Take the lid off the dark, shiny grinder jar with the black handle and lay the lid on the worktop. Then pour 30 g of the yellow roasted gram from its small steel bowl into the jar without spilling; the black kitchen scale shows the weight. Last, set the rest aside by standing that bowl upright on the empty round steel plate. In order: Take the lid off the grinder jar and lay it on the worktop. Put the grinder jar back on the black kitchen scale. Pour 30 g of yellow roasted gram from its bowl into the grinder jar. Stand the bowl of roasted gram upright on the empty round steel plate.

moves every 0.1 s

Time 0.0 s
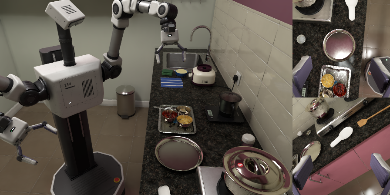C530 R423618374589542482463544418096e316565427 L528583465509586450401510500096e470541551

R500499502 L500499502
L502501503
L506503506499499500497
L514508511499497500500
L522513518499495500496
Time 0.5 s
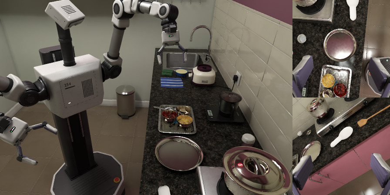C530 R423618374589542482463544418096e316565427 L530584467510586450401510498093e471542552

L531518524498492500500
L538522529498491500497
L542524532497490500500
L544526533497489500496
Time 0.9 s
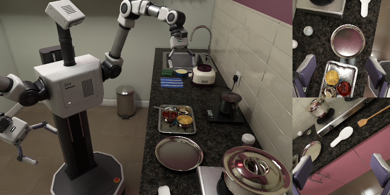C530 R424618374589542482463544418096e316565427 L543592476514584448401509488086e481544562

R499499501 L544527533498489500500
L544526533498489500497
L544526533498489500500
L545526534498489500496
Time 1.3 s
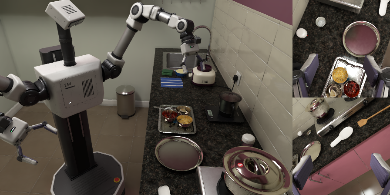C530 R423618374589542482463544418096e316565427 L560602488521583448404508474078e494550573

L545527534498489499500
L545527533498489499496
L544526533498488499500
L544526533498488500497
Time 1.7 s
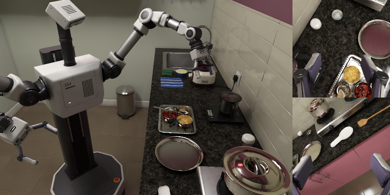C530 R424618375589542482463544418096e316565427 L578613501528581448408506461070e505560582

L544525533498489500500
L544526533498489500496
L544526533498489499500
L544526533498489499497
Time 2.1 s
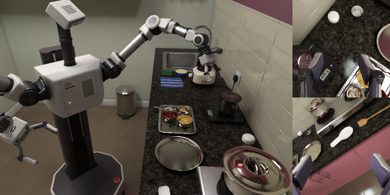C530 R424618375589542482463544418096e316565427 L595623513534579450415504448063e514571589

L544525533498489499500
L544525532498488500496
L543525532498488500500
L544526532498489500500
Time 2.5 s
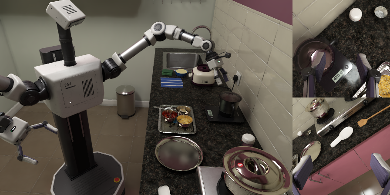C530 R424618375589542482463544418096e316565427 L612634525541578453423501436055e521581589

L540522530498490499500
L534519526499491499497
L525514520499493499500
L517509513499495499500
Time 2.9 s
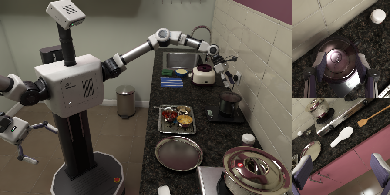C530 R424618375589542482463544418096e316565427 L626642535545577455430500428052e527589586

L509504507
L503500503
hold
hold
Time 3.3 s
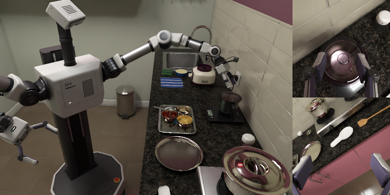C530 R424618375589542482463544418096e316565427 L628644537547577456432500427052e528590585

hold
hold
L497497500
hold
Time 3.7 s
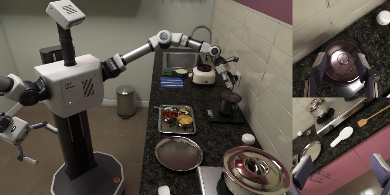C530 R424618375589542482463544418096e316565427 L628643537547576456432500427052e528590585

hold
hold
hold
L499501500
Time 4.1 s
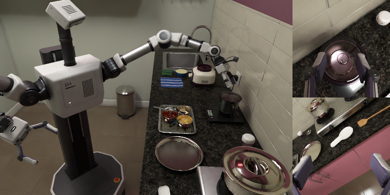C530 R424618375589542482463544418096e316565427 L628643537547576456432500427052e528590585

L499504499
L500509497
L501514495500500500497
L502518494
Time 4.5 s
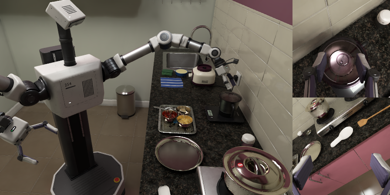C530 R424618375589542482463544418096e316565427 L629647536547577456432500427052e529591584

L502520495
L501518497
L500513498
L499508500
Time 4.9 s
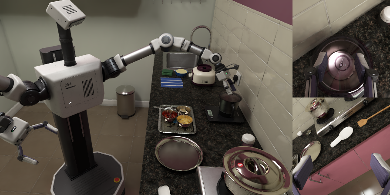C530 R424618375589542482463544418096e316565427 L630654534547577456432500427049e531594581

L498504500
L498502500
L498500500
hold
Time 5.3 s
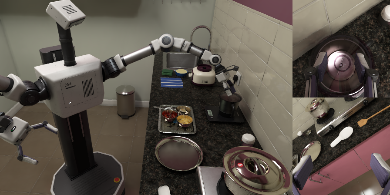C530 R424618375589542482463544418096e316565427 L630656534547577456432500427049e531595581

L498498501500500500460
L498498501500500500460
L498498500500500500460
L498499500500500500464
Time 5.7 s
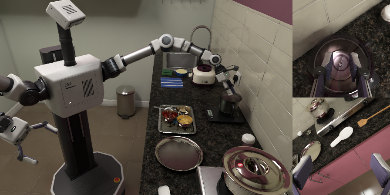C530 R424618375589542482463544418096e316565427 L630656534547577456432500427029e531595581

hold
hold
hold
L499497501
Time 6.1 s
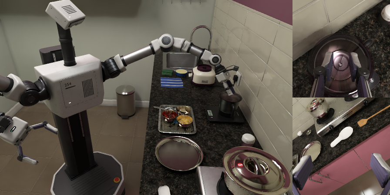C530 R424618375589542482463544418096e316565427 L630656534547577456432500427028e531595581

L499494501
L498490500
L498485500
L497482500
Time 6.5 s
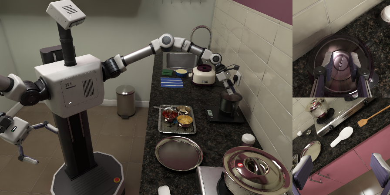C530 R424618375589542482462544418096e316565427 L630654534547577456432499427028e531594581

L497480501
L497484500
L498489500
hold
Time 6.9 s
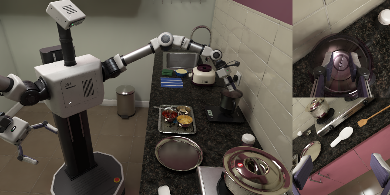C530 R424618375589542482463544418096e316565427 L630649534547577456432499427028e530592581

hold
hold
L497497501
hold
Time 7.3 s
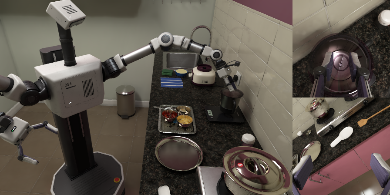C530 R424618375589542482463544418096e316565427 L630648534547577456432500427028e530592581

R499499501500499500500 L497496501
R501501503499498499500 L497493500
R506503506498495499496 L494491496500501499500
R512507510497491499500 L488488491500504499500
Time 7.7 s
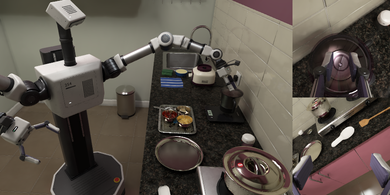C530 R425619376590542484465543417094e318564427 L630647533547577456432500427028e530592581

R519509513496487498493 L480488483500507500500
R524511517495484498500 L473489476499511500500
R527513519494482497495 L466491469499514500500
R529514521493481497500 L460494464499517500500
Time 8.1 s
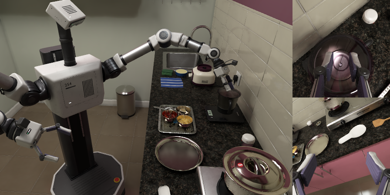C530 R435623382592540499483538409082e331561425 L621644525542576450423500436028e527587582

R529514521493481497496 L456495462500518500500
R529514521494480497500 L455496460500519500500
R529514521494480497495 L456496461500519500500
R529514521494480497500 L456497460500519501500
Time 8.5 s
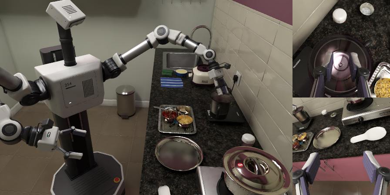C530 R447629390591537519508530405072e351560422 L606643510529576442410500456028e524581581

R529514521494481497496 L456497461500519501500
R528514521494481497500 L456496461500519500500
R528514521494481497495 L455496461499519500500
R528514521494481497500 L455497461499518500500
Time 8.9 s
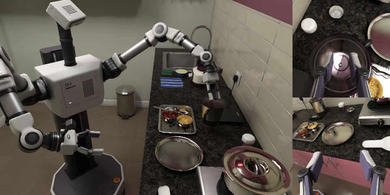C530 R459634397584537539533521408063e371564422 L590643494514576437402500479028e522576574

R528514520494481497496 L456497461500518500500
R529514521494481497500 L456497461500519500500
R528514520494481497495 L456496461500519500500
R528514520494481497500 L457497461500518500500
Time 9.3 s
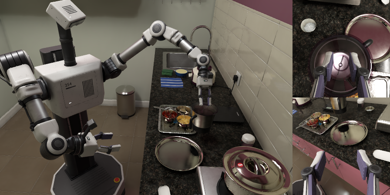C530 R471640405573539556556512418053e390570423 L574643479499576436400500503028e518571562

R528514520494481497496 L456496461500518500500
R528514521494481497500 L456496461500519500500
R528514521494481497495 L456497461499519501500
R528514520494482497500 L457497461499519501500
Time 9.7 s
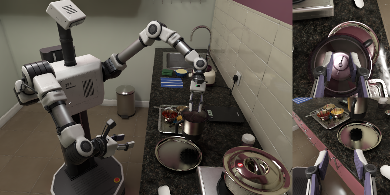C530 R482646413558542570576504435044e406581426 L558642464483577438404500526028e513568547

R528514519494482497496 L457497462500518500500
R527514519494482497500 L457496462500518500500
R525514519495484497496 L456497461500518500500
R521516519495486497500 L457497461499519500500
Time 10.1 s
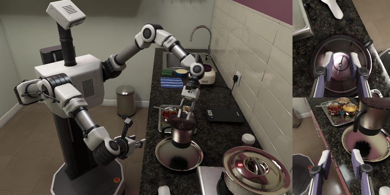C530 R493652420541546578589497455036e418594428 L543642449469577444412500548028e506568531

R517517517497490498500 L459497464499517500500
R511516514498494498500 L465497470499515500500
R506512510499497499500 L473497478499511500500
R502508507 L481497485500508500500
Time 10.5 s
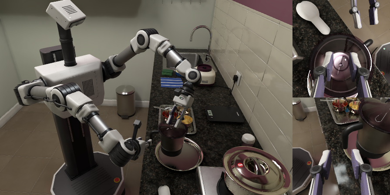C530 R499658426533548581593494465036e424603430 L530642437459577451424500565028e500571518

R500504504 L488497492
hold
L497498500499501501500
hold
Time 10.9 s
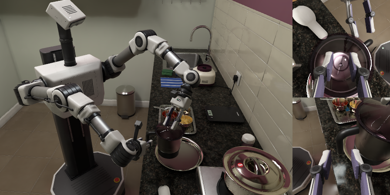C530 R500659426533549581594494465036e424604430 L527641435457577453426500567028e499572515

R498499501
hold
hold
R497498501
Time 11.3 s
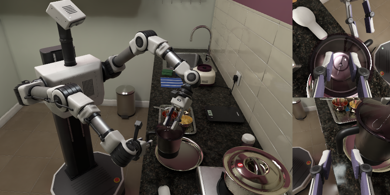C530 R500659426533549581593494465036e424604430 L527641435456576453427500568028e499572515

R495498502
hold
hold
hold
